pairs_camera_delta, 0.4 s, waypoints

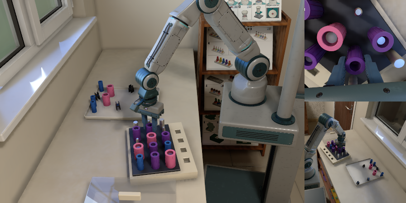R -9 105 1234, 5 84 53, -87 -23 44, 31. Base. Camera 841, -5 -85 -53

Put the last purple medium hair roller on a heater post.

position x=+0 y=+7 z=+4 rotation rx=-0.1 ry=-0.1 rz=+0.1 grip=+21 | base forward=+0 left=+0 turn_left=+0.0
